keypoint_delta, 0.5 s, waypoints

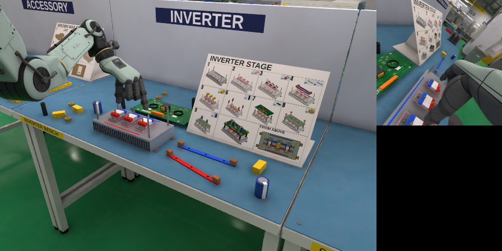R -196 388 915, 5 100 1, 86 -4 -51, 72, tips 20 -8 149, 20 114 152, 8 53 90, -13 48 79. Base. Camera 517, 0 46 89, 100 0 0

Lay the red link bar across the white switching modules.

R570481417512497491484501567t500520499i500485494m500500500r500500500 B500500500
